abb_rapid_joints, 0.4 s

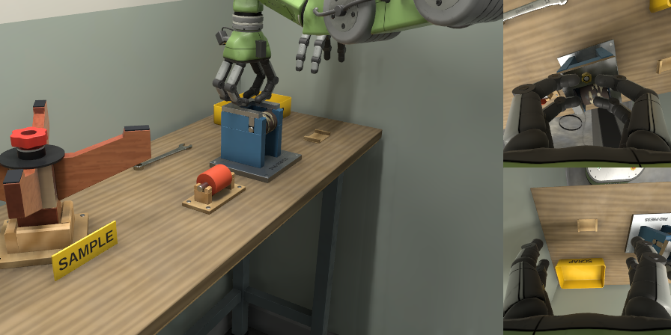R joints 6 -30 80 65 116 152 22, 441 -233 186, 0 0 -100, 3 100 0, 126, tips 18 -74 147, 18 74 147, -18 74 147, -18 -74 147. L joints -26 0 60 41 135 127 -129, 506 -8 128, 0 0 -100, -34 -94 0, 19, tips 19 17 130, 18 -18 130, -18 -17 130, -18 17 131. Torso joints 785. Base. Camera -32 922 447, 45 -80 -39, -87 -50 3
T_ROB_R: MoveAbsJ [5.6,-29.9,79.7,64.8,116.2,152.5,22.1], vmax, fine, tool0;
T_ROB_R: g_MoveTo 126.1;
T_ROB_R: Set_thumb [18.4,-73.8,146.7];
T_ROB_R: Set_index [18.4,73.7,146.7];
T_ROB_R: Set_middle [-18.4,73.7,146.7];
T_ROB_R: Set_ring [-18.4,-73.7,146.7];
T_ROB_L: MoveAbsJ [-25.7,0.2,60.4,41.4,134.8,127.3,-129.2], vmax, fine, tool0;
T_ROB_L: g_MoveTo 19.4;
T_ROB_L: Set_thumb [18.7,17.4,130.4];
T_ROB_L: Set_index [18.4,-18.0,130.2];
T_ROB_L: Set_middle [-18.4,-16.9,130.4];
T_ROB_L: Set_ring [-18.4,17.4,130.8];
Set_torso [785.1];
Set_base [0.0,0.0,0.0];

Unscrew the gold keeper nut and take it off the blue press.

T_ROB_L: MoveAbsJ [-25.7,0.2,60.3,41.4,134.8,127.4,-129.1], vmax, fine, tool0;
T_ROB_L: g_MoveTo 8.3;
T_ROB_L: Set_thumb [18.7,10.8,130.4];
T_ROB_L: Set_index [18.4,-12.4,130.2];
T_ROB_L: Set_middle [-18.4,-9.8,130.4];
T_ROB_L: Set_ring [-18.4,10.3,129.8];
